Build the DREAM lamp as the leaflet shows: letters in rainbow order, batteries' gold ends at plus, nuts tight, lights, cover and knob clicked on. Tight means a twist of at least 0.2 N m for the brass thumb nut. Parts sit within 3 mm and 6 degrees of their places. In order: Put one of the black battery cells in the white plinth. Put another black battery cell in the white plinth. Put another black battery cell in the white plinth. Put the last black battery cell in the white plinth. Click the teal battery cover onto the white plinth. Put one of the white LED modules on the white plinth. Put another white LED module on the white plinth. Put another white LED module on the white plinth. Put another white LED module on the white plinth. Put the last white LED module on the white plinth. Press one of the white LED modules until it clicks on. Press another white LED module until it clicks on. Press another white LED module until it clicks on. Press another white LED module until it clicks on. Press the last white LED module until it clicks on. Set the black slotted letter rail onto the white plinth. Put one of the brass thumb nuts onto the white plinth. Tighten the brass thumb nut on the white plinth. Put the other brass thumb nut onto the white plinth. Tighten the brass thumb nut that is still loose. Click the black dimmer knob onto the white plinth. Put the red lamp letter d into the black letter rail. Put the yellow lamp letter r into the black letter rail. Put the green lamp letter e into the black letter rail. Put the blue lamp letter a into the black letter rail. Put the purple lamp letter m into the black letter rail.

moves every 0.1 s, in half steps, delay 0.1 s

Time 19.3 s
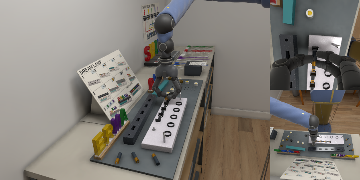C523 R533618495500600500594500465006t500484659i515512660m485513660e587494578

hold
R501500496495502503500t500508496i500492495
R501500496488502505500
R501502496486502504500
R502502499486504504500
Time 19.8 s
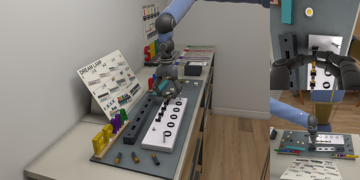C523 R533619495498600495593500464006t500484659i515512660m485513660e592496582

R501504496488502505500
R501506498491502504500
R502506501493500502500
R505504505498500501500
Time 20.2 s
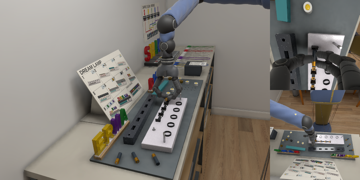C523 R533620494495599487593499462006t500484659i515512660m485513660e598500587

R503504503502500501500
R502504499509500498500
R501508498514500496500
R501510496516500494500
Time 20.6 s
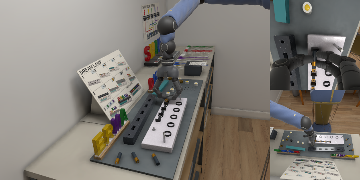C523 R534622495495599489593500463006t500484659i515512660m485512660e597500586

R501510496516500494500
R501506496514500496500
R501502498e478492481
R501500498502500499500e490496491
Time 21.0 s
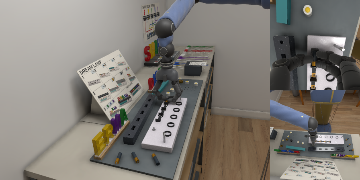C523 R534624495500600499593500463006t500484659i515512660m485512660e587498579

hold
hold
Rt500506497i500494497m500495498
Rt500502499i500498499m500498499
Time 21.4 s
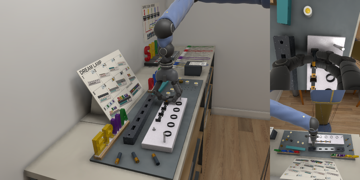C523 R534624495500600500593500463006t500484659i515512660m485512660e586497578

Rt500499500i500501500m500501500
Rt500498500i500502500m500502500
Rt500497500i500504500m500504500
Rt500495500i500505501m500505501
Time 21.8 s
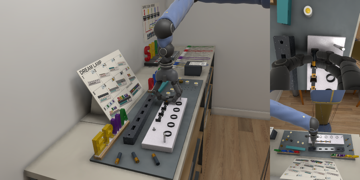C523 R533624495500600501593500463008t500482659i515513659m485513659e586497578

Ri500509501m500508501
Ri500509501m500508501
Ri500508501m500508501
Ri500503500m500505501
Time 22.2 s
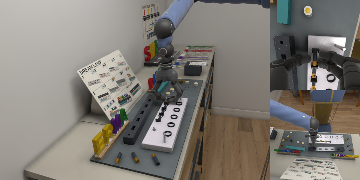C523 R533624495500600501593500463020t500478659i515521660m485520660e586497578

Ri500499500m500500501
Rm500498500
Ri500498500
Rm500498500
Rm500499500
R501496498t500499500i500501500m500501500
R501484496
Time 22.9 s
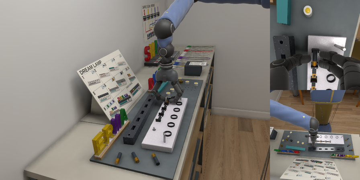C523 R533624495500600501593500463021t500478659i515521660m485521660e586497578

R500466492500504500500
R496438478500514500500
R490420462501528498500
R485420435501546498500e467458464
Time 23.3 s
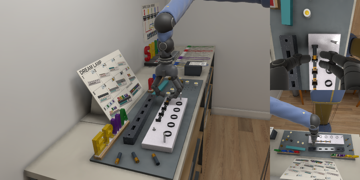C523 R533615493500600500590500456023t500477659i515522660m485522660e586493578

R479432413501560498500e449446444
R477450400499570498500e441446431
R473462397497574497500e441466431
R476476395497576497500
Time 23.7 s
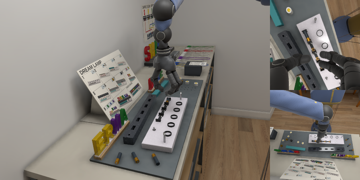C523 R527601472501600499555498417023t500477659i515522660m485522660e573480562

R476484393496578499500
R476494393496580499500e443490423
R475498391498580499500e442482417
R473502388498578501500e445508424
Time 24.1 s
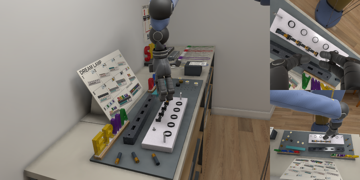C523 R521600449501600497500497400023t500477659i515522660m485522660e559479545

R475510389498578501500e446538428
R474514393498580501500e448542427
R475520391497580503500e452512414
R475526391497580503500e455502404
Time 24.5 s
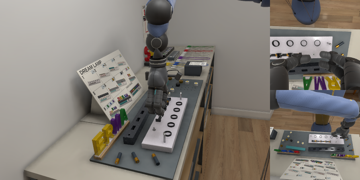C523 R516602429498600495451495413023t500477659i515522660m485522660e550484532

R475532391497578503500e455524402
R476540393499576504500
R477548404499570504500
R484552425499554504500
